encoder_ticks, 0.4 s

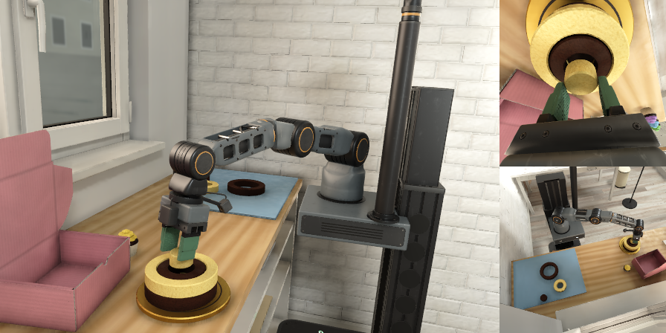R joints -62 72 27 0 71 1, 385 598 112, 9 15 -98, -87 49 0, 47. Torso joints 491. Base. Camera 85 1306 475, 21 -95 -23, -97 -23 5
1348,2872,2351,2044,2851,2056,47,491,0,0,2048

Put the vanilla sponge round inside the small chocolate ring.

1348,2878,2380,2045,2815,2049,47,491,0,0,2048
